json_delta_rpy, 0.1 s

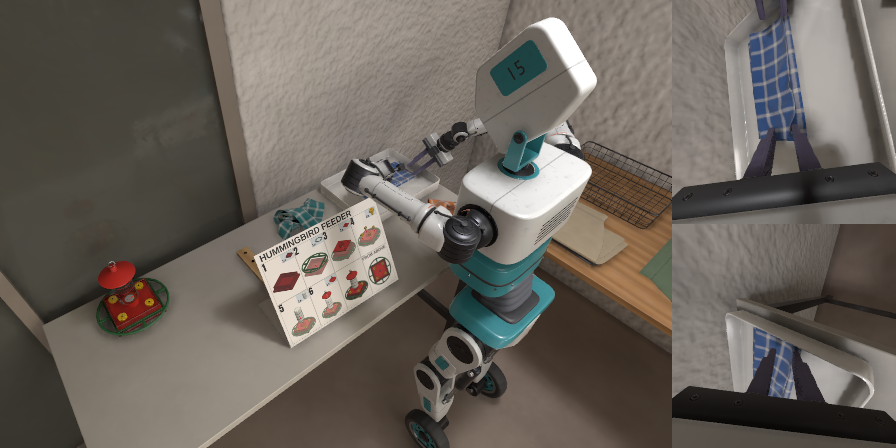R 599 -263 46, 52 28 -80, -84 2 -54, 30. L 615 -28 44, 52 -30 -80, -84 1 -55, 30. Base. Camera -314 923 1120, 56 -46 -69, -64 -77 0

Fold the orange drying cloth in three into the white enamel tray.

{"right": {"position": {"x": -6.7, "y": -0.2, "z": 1.8}}, "left": {"position": {"x": -5.2, "y": 0.4, "z": 2.5}}}
